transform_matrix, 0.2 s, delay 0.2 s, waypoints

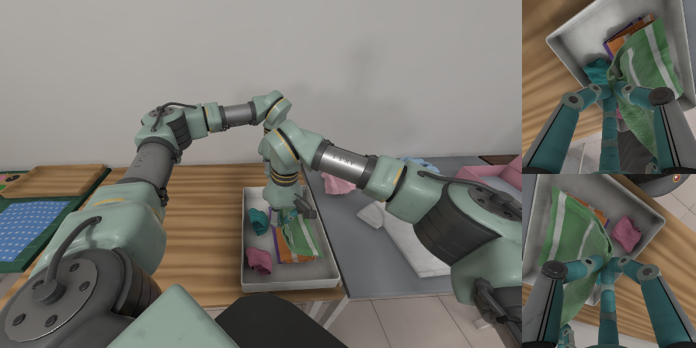R 389 216 1008, 0 1 -100, -66 75 1, 2, tips 0 -17 145, 6 2 145, -4 0 146. L 542 348 1002, 0 0 -100, 66 -75 0, 2, tips 0 15 146, 4 -2 146, -6 -2 146. Base. Head 37 39. Camera 95 56 1441, 61 47 -63, 61 -80 0
right matrix: -0.752 -0.659 0.000 0.389 -0.659 0.752 0.008 0.216 -0.006 0.006 -1.000 1.008; gripper: 0.002; thumb: 0.000 -0.017 0.145; index: 0.006 0.002 0.145; middle: -0.004 0.000 0.146
left matrix: 0.752 0.659 0.000 0.542 0.659 -0.752 -0.001 0.348 0.000 0.001 -1.000 1.002; gripper: 0.002; thumb: 0.000 0.015 0.146; index: 0.004 -0.002 0.146; middle: -0.006 -0.002 0.146
base: 0.000 0.000 0.000
head: 0.650 0.682

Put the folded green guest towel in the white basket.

right matrix: -0.743 -0.670 -0.001 0.384 -0.670 0.743 -0.003 0.220 0.003 -0.001 -1.000 0.986; gripper: 0.009; thumb: 0.000 -0.002 0.138; index: -0.015 -0.008 0.131; middle: 0.017 -0.010 0.130
left matrix: 0.749 0.663 -0.005 0.537 0.663 -0.749 0.003 0.354 -0.002 -0.005 -1.000 0.980; gripper: 0.010; thumb: 0.000 0.000 0.138; index: -0.018 0.010 0.130; middle: 0.015 0.009 0.130
base: 0.000 -0.001 0.000
head: 0.633 0.688
